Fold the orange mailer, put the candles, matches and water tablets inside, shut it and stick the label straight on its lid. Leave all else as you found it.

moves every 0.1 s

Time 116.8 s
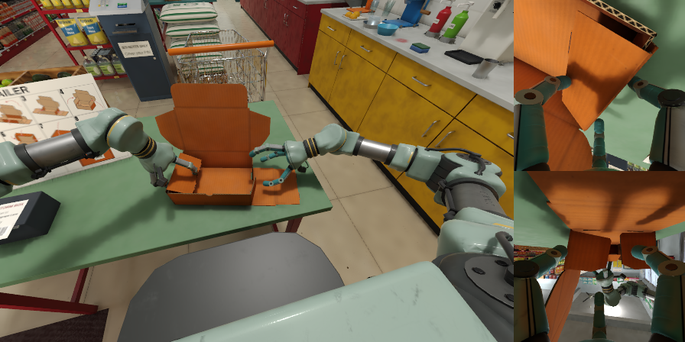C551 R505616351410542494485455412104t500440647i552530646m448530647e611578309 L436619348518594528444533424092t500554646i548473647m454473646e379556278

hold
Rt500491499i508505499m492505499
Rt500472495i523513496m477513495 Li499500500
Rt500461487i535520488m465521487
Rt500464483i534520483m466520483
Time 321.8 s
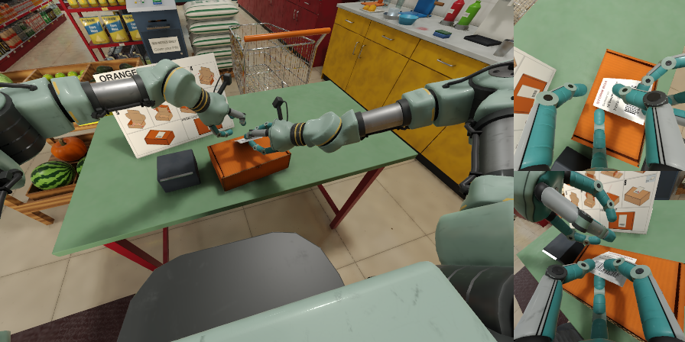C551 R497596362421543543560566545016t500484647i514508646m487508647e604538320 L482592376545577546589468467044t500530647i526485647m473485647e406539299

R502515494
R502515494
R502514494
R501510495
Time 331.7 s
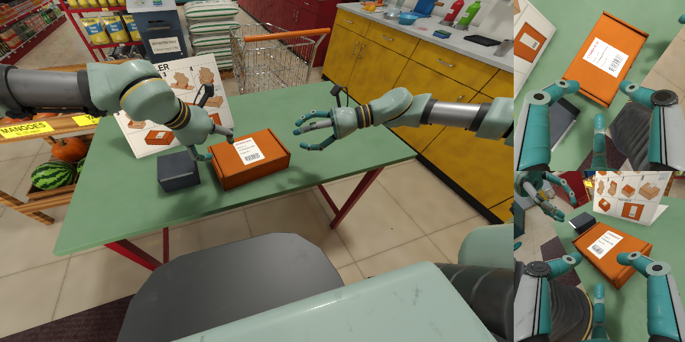C551 R534589360411543512540566564059t500462647i532519646m467519646e627542298 L472586347530585544595473486067t500541647i536479647m464479647e394522288

hold
hold
hold
hold
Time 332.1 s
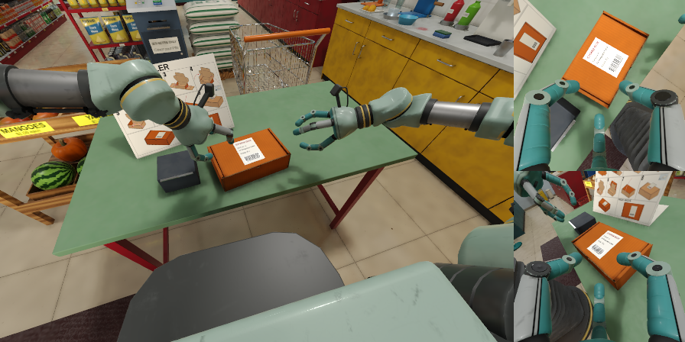C551 R534589360411543512540566564059t500462647i532519646m467519646e626542298 L472586347530585544595473486067t500541647i536479647m464479647e394522288

hold
hold
hold
hold
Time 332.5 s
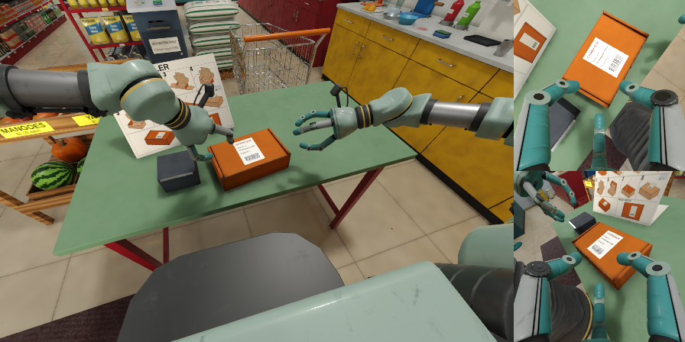C551 R534589360411543512540566564059t500462647i532519646m467519646e627542298 L472586347530585544595473486067t500541647i536479647m464479647e394522288

done
